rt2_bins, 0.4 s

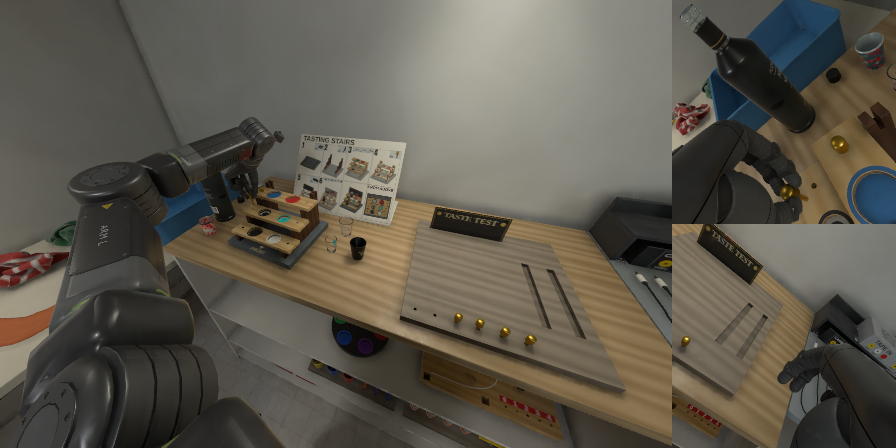R 400 -300 234, 9 2 -100, 96 26 9, 72, tips 15 3 125, 24 90 126, 6 90 125, -10 40 66, -21 39 59. L 424 675 161, 0 -1 -100, 15 -99 1, 6, tips 16 -36 124, 24 -55 125, 6 -57 125, -10 -42 56, -22 -42 51. Base. Head 37 34. Camera 84 55 511, 63 50 -59, 60 -80 -3

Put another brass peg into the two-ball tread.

0 128 128 128 128 128 128 64 128 128 128 128 128 128 128 128 128 128 128 128 128 128 128 128 136 116 128 129 130 255 128 128 128 128 128 128 128 128 128 128 128 128 128 128 128 128 128 128 128 128
